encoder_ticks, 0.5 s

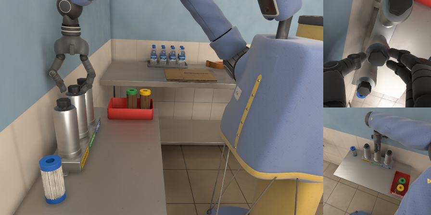R joints 142 12 -133 97 -55 43 -23, 779 -36 238, 5 -1 -100, -98 -22 -5, 46, tips 0 -35 176, 15 33 177, -15 33 178. Torso joints 464. Base. Camera 583 807 511, -13 -91 -39, -99 12 5
3663,2187,531,3153,1423,2543,1790,46,0,-35,176,15,33,177,-15,33,178,464,0,0,2048

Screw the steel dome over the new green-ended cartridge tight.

3666,2176,508,3136,1444,2587,1587,18,0,-23,174,15,25,176,-15,24,176,463,0,0,2048
